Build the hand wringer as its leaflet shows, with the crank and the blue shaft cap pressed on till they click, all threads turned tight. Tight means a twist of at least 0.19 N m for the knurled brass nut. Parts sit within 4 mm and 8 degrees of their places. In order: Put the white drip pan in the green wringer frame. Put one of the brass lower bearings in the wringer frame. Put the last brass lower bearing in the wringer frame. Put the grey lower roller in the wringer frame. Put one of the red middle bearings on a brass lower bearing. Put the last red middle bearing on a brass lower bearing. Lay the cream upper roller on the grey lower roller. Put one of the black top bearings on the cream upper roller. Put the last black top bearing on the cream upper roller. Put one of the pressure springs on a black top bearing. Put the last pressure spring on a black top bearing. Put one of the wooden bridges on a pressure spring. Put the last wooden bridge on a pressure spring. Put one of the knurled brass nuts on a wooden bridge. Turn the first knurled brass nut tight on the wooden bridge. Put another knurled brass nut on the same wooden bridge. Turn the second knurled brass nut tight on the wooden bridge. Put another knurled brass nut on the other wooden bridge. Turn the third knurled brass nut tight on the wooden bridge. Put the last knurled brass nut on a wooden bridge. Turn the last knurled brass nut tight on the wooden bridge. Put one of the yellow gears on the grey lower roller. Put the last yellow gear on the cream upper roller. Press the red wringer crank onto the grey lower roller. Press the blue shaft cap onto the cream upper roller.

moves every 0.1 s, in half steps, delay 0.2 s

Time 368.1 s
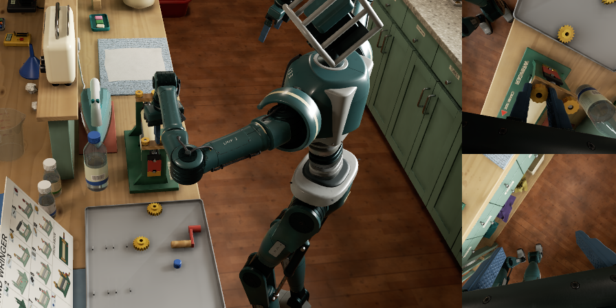C541 R564777740477597513549500587110e643743762 L480809619500600500405500469024e501767548

L499500502498620499500
L499500502498618499500
L499500502498618499500
L499500502498618499500
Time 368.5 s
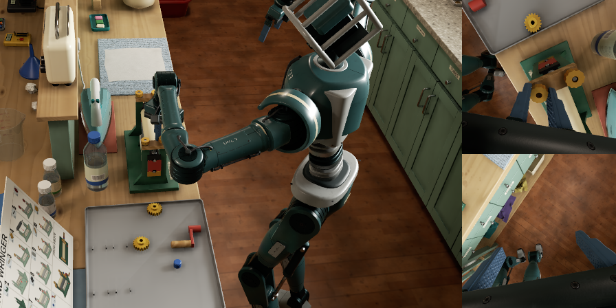C541 R564777740477597513549500587110e642744762 L480809619500600500416500554024e501767548

L499500502498618499500e500496500
L499500502498618499500
L499500502496620499500
L499500502496618499500
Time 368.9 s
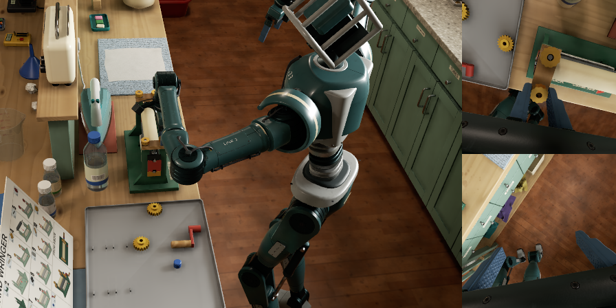C541 R564777740477597513549500587110e642744762 L480810619499600500488500599024e501767548

L499500502498618499500
L499500502497602501510
L499500502497520501507
L500500500500432500500e501496498
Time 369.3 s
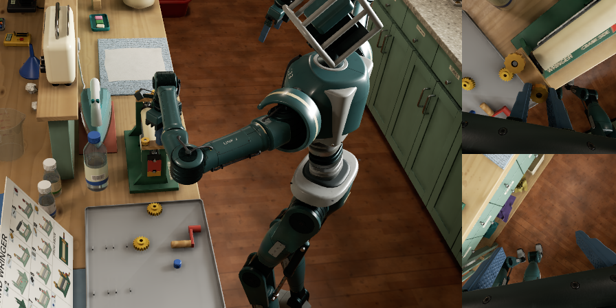C541 R564777740477597513549500587110e643743762 L480810619500600500569500572024e501767548

L498500499502390501500
L500500500502384501500
L500500500502382501500
L500500500502382501500
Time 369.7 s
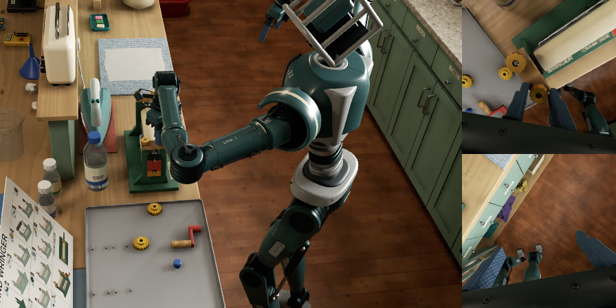C541 R564777740477597513549500587110e643743762 L479810619499600500548500588031e501767548

L500500500502382501500e500498500
L500500500502380501500
L500500500502380501500
L501502498502382501500
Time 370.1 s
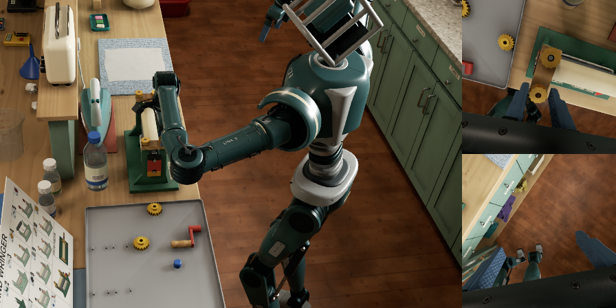C541 R564777740477597513549500587110e643743762 L479810619499600500463500593031e501767548

L500500500502382501500e500498500
L500500500502382501500
L500500500502382501500
L500500500502382501500
